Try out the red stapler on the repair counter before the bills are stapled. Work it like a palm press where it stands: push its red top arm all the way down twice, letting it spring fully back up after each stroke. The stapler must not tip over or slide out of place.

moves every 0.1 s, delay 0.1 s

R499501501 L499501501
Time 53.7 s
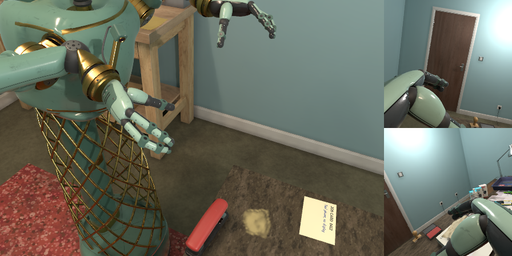C540 R492583351588547499501496400081t513490603i518589604m503590605e405567350 L528567398513546412403525499081t513510603i518411604m503411605e503544490

Rt506503501i500503499m500501500
Rt531522501i501508497m500508499
Rt549548489i503521488m500519496
Rt544571472i504527481m500530487
Rt513578460i504524481m500530483
Rt489558466i502515485m500517489
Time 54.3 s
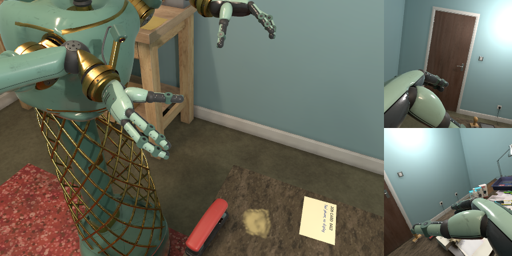C540 R492583351588547499501496400066t559528597i520606595m503607602e405567350 L528567398513547412403525499081t513510603i518411604m503411605e503544490

Ri501505494m500509492
Ri500502497m500504495
Ri500500499
R505506503498498500500t496502500i500501499
R512516506496494501500i500501499e511502497
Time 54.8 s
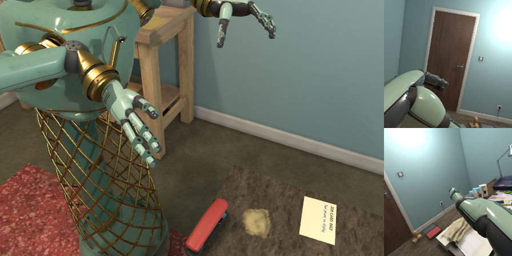C540 R492583351588547499501496400025t549586563i522618585m503628587e405567350 L528567398513547412403525499081t513510603i518411604m503411605e503544490

R518527510494492501500t498501500i500501499e518502495
R521535514493491501500i500501498e527496497
R523540516493489502500i500502497e532495498
R524541515493489502500
R524541514493489501500
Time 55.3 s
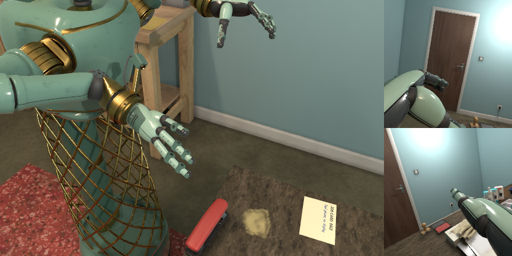C540 R503598357587550507516485403024t547587563i522618584m503628586e418566348 L528567398513547412403525499081t513510603i518411604m503411605e503544490

R523541514493489501500
R522542514493490502500i501502497
R522542513493490502500
R522542512493490501500
R520543512493490501500
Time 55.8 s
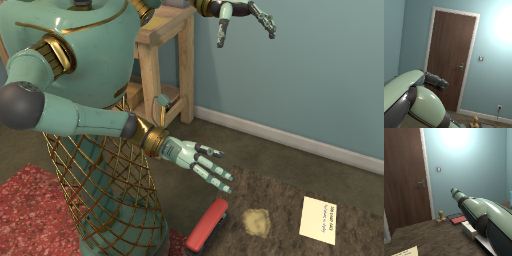C540 R516621365583554517536473411024t547587563i522618584m503628586e439573350 L528567398513547412403525499081t513510603i518411604m503411605e502544490

R519544511493489502500
R518544510493490502500
R515541509493490501500
R512537508493490501500
R509531505494492501500
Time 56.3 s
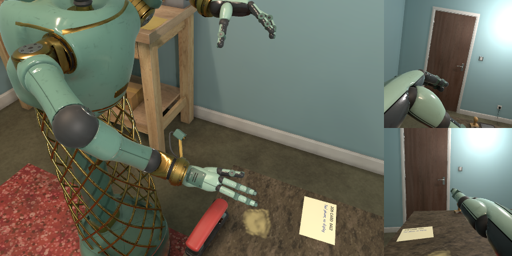C540 R526645371577558526554463424024t547587563i522618584m503628586e453589356 L528567398513547412403525499081t513510603i518411604m503411605e502544490

R505524503495494501500
R502515502497497501500
R501506500
hold
hold
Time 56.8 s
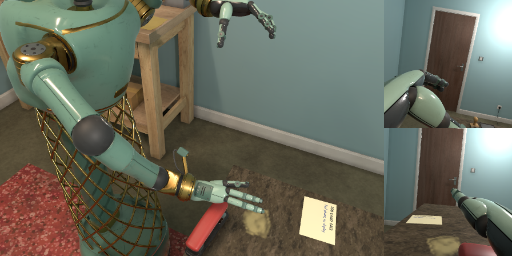C540 R529657373573562529562459433024t547587563i522618584m503628586e457597360 L528567398513547412403525499081t513510603i518411604m503411605e502544490

R499502500
R499514501
R499526501
R499527501
R499523501
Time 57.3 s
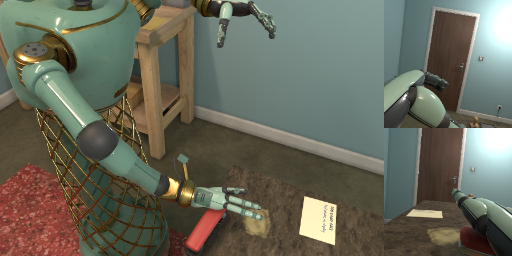C540 R529664373573562529562459433024t547587563i522618584m503628586e458602363 L528567398513547412403525499081t513510603i518411604m503411605e502544490

R499518500 L499500501
R498514500
R498508499
R498507499
L500502498
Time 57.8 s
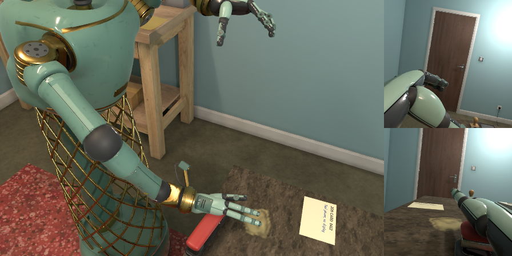C540 R529670373572563528562459433024t547587563i522619584m503628586e458608366 L528566399513546412403525499081t513510603i518411604m503411605e503544490

hold
R498504499
R498496499
R498486499
R498479499
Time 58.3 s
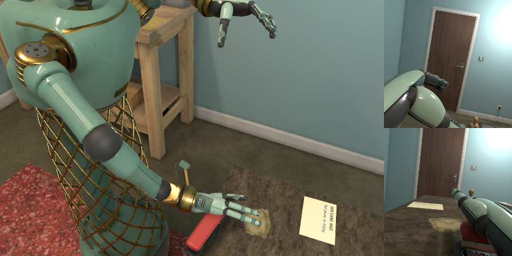C540 R529668373572564528562459433024t547587563i522619584m503628586e458606366 L528567398513547412403524499081t513510603i518411604m503411605e503544490

R499479501
R499487501i500500499
R499496501
R499507501
R499515500i500501499
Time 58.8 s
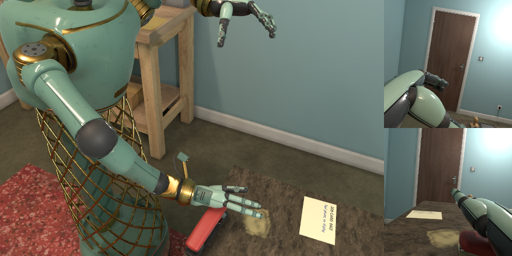C540 R529661373573562529562459433023t547587563i522617585m503628586e458600362 L528567398513547412403525499081t513510603i518411604m503411605e502544490

R499518500i500504496
R500518501
R499516501
R498513500i500501499
R498508499
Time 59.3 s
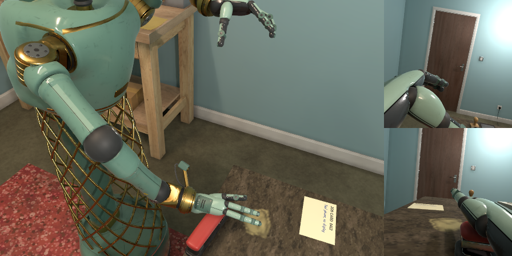C540 R529669373573562529561458433025t547587563i522620583m503628586e458607366 L528567399513546412403525499081t513510603i518411604m503411605e502544490

Ri500501499
hold
Ri500501499
R498505499
R498496500e495499494
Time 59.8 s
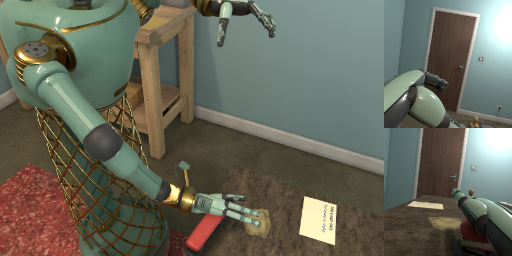C540 R529670373572564527562459433025t547587563i522621582m503628586e459607366 L528567399513546412403525499081t513510603i518411604m503411605e503544490

R498485500
R495470501
R492460504
R489458507 L498500502
R484460509
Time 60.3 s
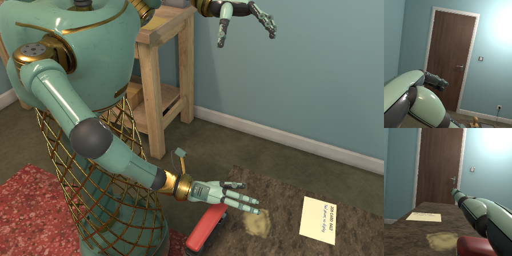C540 R527656374573562529562459432025t547587563i522621581m503628586e456598360 L528567398513547412403525499081t513510603i518411604m503411605e502544490

R479464511
R475468513
R476476513
R479484512
R488492507
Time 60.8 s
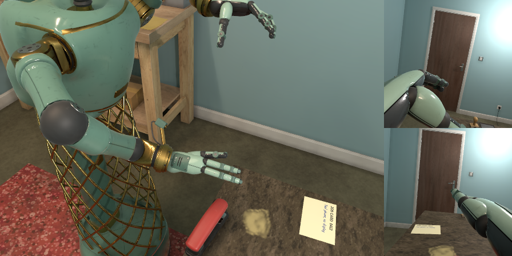C540 R515639380573562529561459432025t547587563i522621581m503628586e449584353 L528567398513546412403525499081t513510603i518411604m503411605e502544490

R496498503
hold
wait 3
R499501501
R498501501
hold
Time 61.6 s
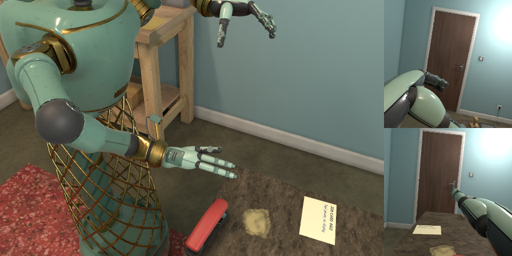C540 R513637381573562529561459432025t547587563i522621581m503628586e448583353 L528567398513547412403525499081t513510603i518411604m503411605e502544490

R499501501
hold
hold
hold
hold
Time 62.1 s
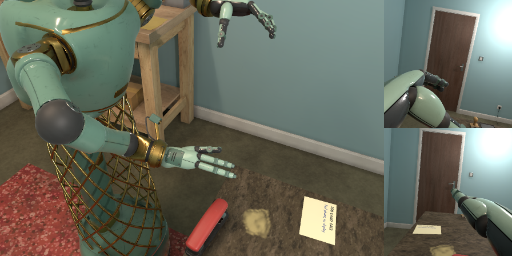C540 R513638381573562529561459432025t547587563i522621581m503628586e448583353 L528567398513547412403525499081t513510603i518411604m503411605e502544490

hold
hold
hold
hold
hold
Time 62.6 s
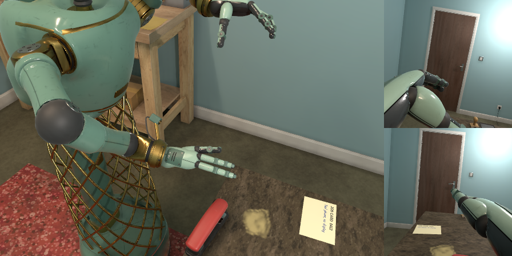C540 R513638381573562529561459433025t547587563i522621581m503628586e448583353 L528567398513547412403525499081t513510603i518411604m503411605e502544490

done
